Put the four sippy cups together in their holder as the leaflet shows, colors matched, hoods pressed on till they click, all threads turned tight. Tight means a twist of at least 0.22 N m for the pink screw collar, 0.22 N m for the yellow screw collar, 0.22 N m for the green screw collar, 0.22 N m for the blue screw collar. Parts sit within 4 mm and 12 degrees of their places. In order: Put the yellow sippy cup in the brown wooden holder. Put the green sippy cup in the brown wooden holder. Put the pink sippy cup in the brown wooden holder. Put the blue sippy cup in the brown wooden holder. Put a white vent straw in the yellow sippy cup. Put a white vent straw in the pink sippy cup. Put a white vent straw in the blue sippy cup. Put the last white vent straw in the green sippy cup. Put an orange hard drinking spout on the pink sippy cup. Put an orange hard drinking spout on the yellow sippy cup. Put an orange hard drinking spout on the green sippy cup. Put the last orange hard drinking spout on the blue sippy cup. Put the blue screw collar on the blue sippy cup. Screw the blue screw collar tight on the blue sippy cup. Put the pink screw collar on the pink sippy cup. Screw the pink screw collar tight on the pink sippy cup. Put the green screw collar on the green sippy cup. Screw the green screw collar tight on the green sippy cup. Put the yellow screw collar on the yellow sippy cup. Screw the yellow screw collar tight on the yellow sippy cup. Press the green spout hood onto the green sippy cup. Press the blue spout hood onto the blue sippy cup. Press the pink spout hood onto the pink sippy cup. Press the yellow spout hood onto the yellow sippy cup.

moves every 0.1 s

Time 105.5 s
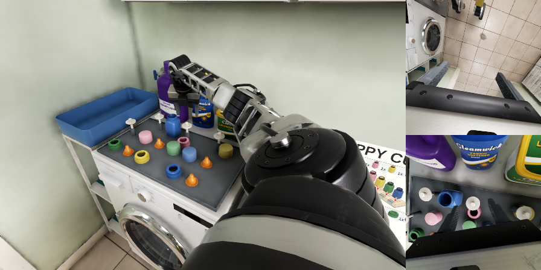C535 R485595425504595532599500487065e525552349 L409519233500600500455500411110e429476164 E437534

B510500500
B525500500
B538500499
B543500499
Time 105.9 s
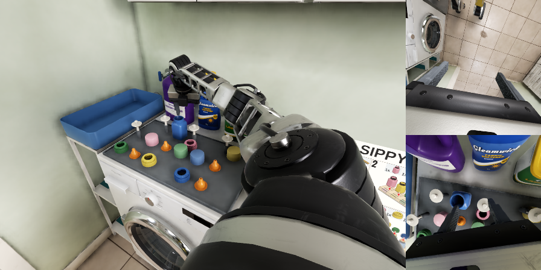C535 R485595425504595532599500487065e525552349 L409519233500600500455500411110e428476165 E437534

B538500499
B524500500
hold
hold
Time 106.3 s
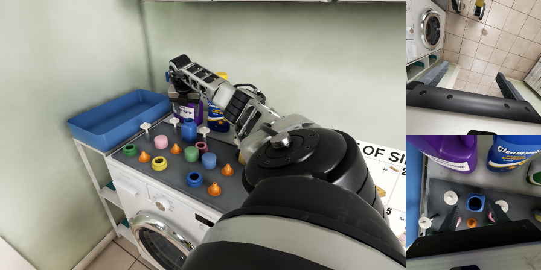C535 R485596425505595532599500487065e525552349 L409519233500600500455500411110e429476164 E437534

hold
hold
hold
hold
